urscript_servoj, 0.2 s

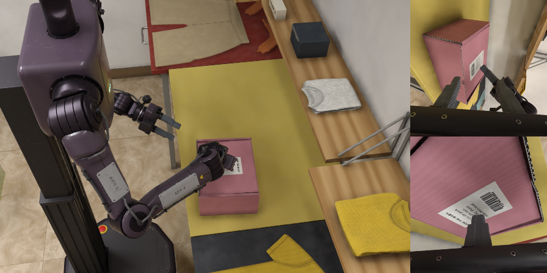R joints 15 26 -40 92 -46 -38 36, 469 -22 147, 30 45 -84, -82 57 1, 0. L joints -13 55 -74 116 49 -3 -62, 308 104 199, 83 -42 -37, 36 -10 93, 60. Torso joints 945. Base. Camera 272 -982 1397, 9 65 -75, 99 -14 -1
servoj([0.2648, 0.4532, -0.7023, 1.5998, -0.7960, -0.6666, 0.6239]) # right
rq_move(255) # right
servoj([-0.2210, 0.9591, -1.2984, 2.0269, 0.8492, -0.0516, -1.0772]) # left
rq_move(117) # left
set_torso([0.945])
set_base([0.000, 0.000, 0.0000])

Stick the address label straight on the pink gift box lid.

servoj([0.2828, 0.4447, -0.6967, 1.5793, -0.8109, -0.6612, 0.6252]) # right
servoj([-0.2218, 0.9587, -1.2990, 2.0268, 0.8507, -0.0502, -1.0784]) # left
set_base([0.000, 0.000, -0.0003])
